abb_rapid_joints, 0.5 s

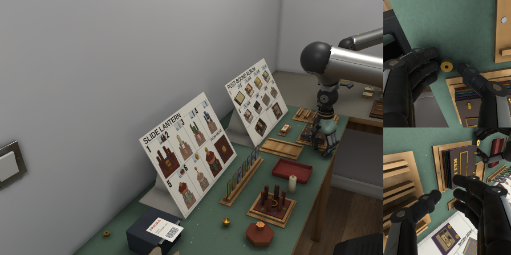R joints 86 73 -99 119 -45 23 51, 440 -178 101, 1 71 -71, 1 71 71, 17, tips 0 -18 145, 23 17 146, 0 17 147, -23 17 147. L joints 104 17 -120 119 -61 1 -10, 390 68 19, -4 2 -100, 95 -32 -4, 28, tips 0 24 145, 23 -22 147, 0 -22 146, -23 -22 146. Torso joints 709. Base. Camera 213 1349 785, 47 -75 -47, -86 -51 -5
T_ROB_R: MoveAbsJ [85.8,73.0,-99.1,119.4,-45.3,22.7,51.1], vmax, fine, tool0;
T_ROB_R: g_MoveTo 17.3;
T_ROB_R: Set_thumb [0.0,-18.0,144.9];
T_ROB_R: Set_index [23.0,16.9,146.4];
T_ROB_R: Set_middle [0.0,17.0,146.8];
T_ROB_R: Set_ring [-23.0,16.9,146.7];
T_ROB_L: MoveAbsJ [103.6,17.0,-120.4,119.3,-61.4,1.1,-10.0], vmax, fine, tool0;
T_ROB_L: g_MoveTo 27.8;
T_ROB_L: Set_thumb [0.0,23.5,145.0];
T_ROB_L: Set_index [23.0,-22.0,146.5];
T_ROB_L: Set_middle [0.0,-22.0,146.3];
T_ROB_L: Set_ring [-23.0,-21.9,146.4];
Set_torso [708.6];
Set_base [0.0,0.0,0.0];

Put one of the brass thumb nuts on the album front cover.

T_ROB_R: g_MoveTo 17.9;
T_ROB_R: Set_thumb [0.0,-18.4,145.0];
T_ROB_R: Set_index [23.0,17.0,146.4];
T_ROB_R: Set_middle [0.0,17.5,146.7];
T_ROB_R: Set_ring [-23.0,17.1,146.1];
T_ROB_L: MoveAbsJ [103.5,17.0,-120.4,119.4,-61.4,1.1,-10.0], vmax, fine, tool0;
T_ROB_L: g_MoveTo 18.5;
T_ROB_L: Set_thumb [0.0,19.3,145.1];
T_ROB_L: Set_index [23.0,-15.4,146.5];
T_ROB_L: Set_middle [0.0,-17.0,146.3];
T_ROB_L: Set_ring [-23.0,-15.9,146.5];
